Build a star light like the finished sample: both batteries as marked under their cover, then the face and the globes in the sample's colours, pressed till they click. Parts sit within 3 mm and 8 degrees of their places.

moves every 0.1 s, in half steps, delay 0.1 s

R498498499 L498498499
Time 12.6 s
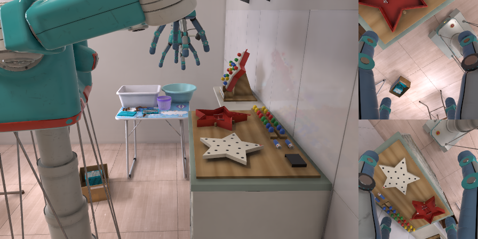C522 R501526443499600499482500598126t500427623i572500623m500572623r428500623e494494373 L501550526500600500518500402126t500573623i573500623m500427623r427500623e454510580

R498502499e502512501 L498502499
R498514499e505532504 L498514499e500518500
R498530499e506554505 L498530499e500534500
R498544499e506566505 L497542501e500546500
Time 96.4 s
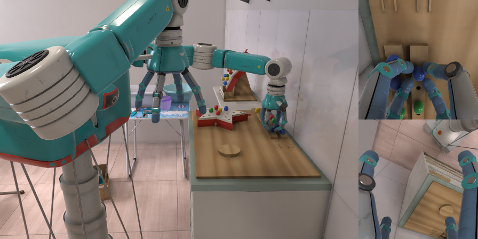C522 R495549394499600500533501594126t500427623i572500623m500572623r428500623e458526338 L582601485500600500428500430019t500516623i516500623m500484623r483500623e523544528

Lt500495500i495500500m500505500r505500500
Lt500499499i497500499m500503499r501500499
L497496501t500494497i489500495m500511495r508500496
L499488502t500489493i482500489m500517490r515500491
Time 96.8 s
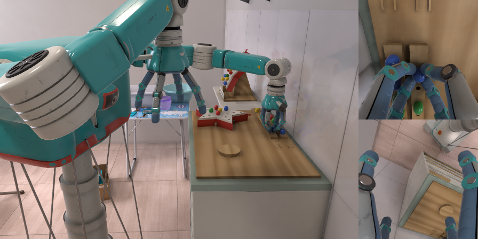C522 R495549394499600500533501594126t500427623i572500623m500572623r428500623e458526338 L582601485500600500428500430014t500514624i513500624m500486624r485500624e523544529

L497476501t500486492i479500487m500521487r519500489
L496456503m500520488
L489440508t500489494i483500490m500517490r515500492
L469434527t500491496i486500493m500514493r512500494
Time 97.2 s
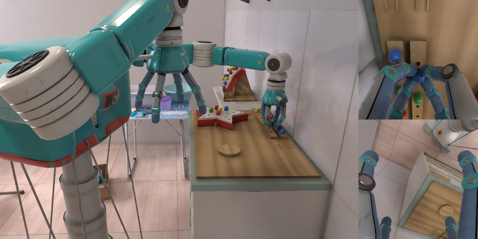C522 R495549394499600500533501594126t500427623i572500623m500572623r428500623e458526338 L582597486500600500428500430012t500513623i512500623m500488623r486500622e524542529

L449442546500504500500
L434462563500512500500t500491495i485500492m500515492r513500493
L425482568499520502500t500489494i483500490m500517490r515500492
L422492569499526502500t500488493i481500488m500519489r517500491
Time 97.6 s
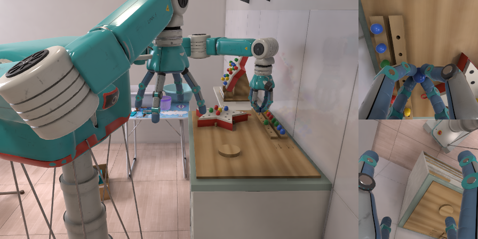C522 R495549394499600500533501594126t500427623i572500623m500572623r428500623e458526338 L571586496501600500424501434012t500514623i512500623m500488623r486500622e520536545

L425496568499530502500t500487493i480500488m500520488r518500490
L429498563500528500500
L434500557502524501500m500519488
L446504547501516503500t500489494i483500490m500517490r515500492
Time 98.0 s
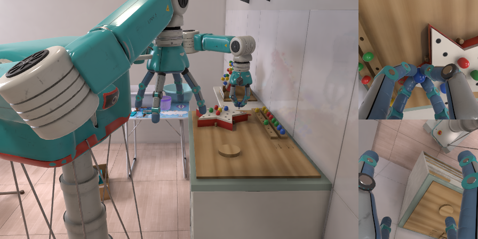C522 R495549394499600500533501594126t500427623i572500623m500572623r428500623e458526338 L555586510501600500413501451012t500513623i512500623m500488623r486500622e511534566

L459506538499508502500t500491495i486500492m500514492r512500494
L473508523
L485506513
hold
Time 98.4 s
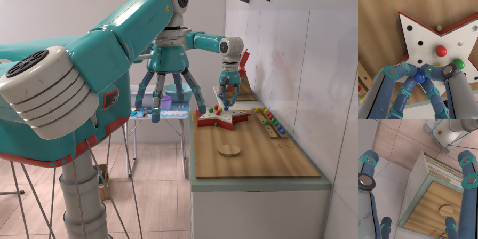C522 R495549394499600500533501594126t500427623i572500623m500572623r428500623e458526338 L548588517500600500410500456012t500514623i512500623m500488623r486500622e503532575

hold
L500498500
hold
L498500499
L498508499
L500520500
